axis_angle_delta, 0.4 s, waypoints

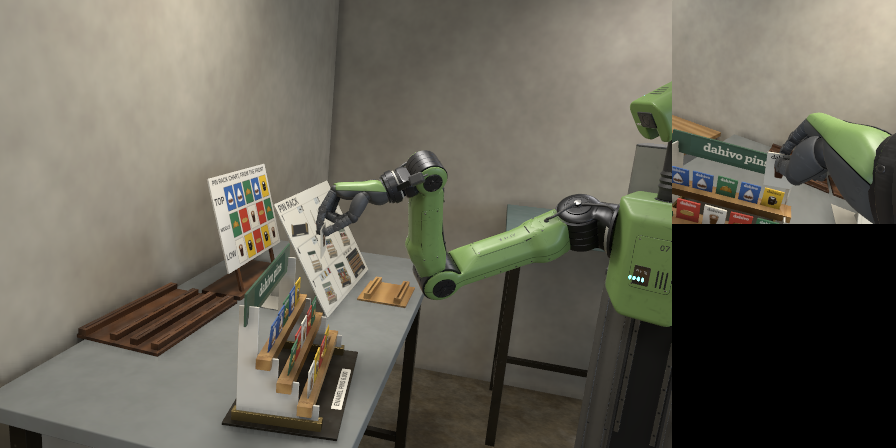R 581 -473 276, 49 -17 -86, 37 -85 38, 0, tips 21 49 120, 20 61 126, 5 35 76, -9 33 67. Base. Camera 1408 230 552, -75 -62 -23, -65 76 7

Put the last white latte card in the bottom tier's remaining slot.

position: -0.2 0.2 -2.0; rotation: -0.51 -0.47 -0.72 0.4; thumb: 0.1 0.6 -0.3; index: 0.0 -0.6 -0.2; middle: 0.0 -0.1 0.1; ring: 0.0 -0.1 -0.1
base: 0.0 0.0 0.0
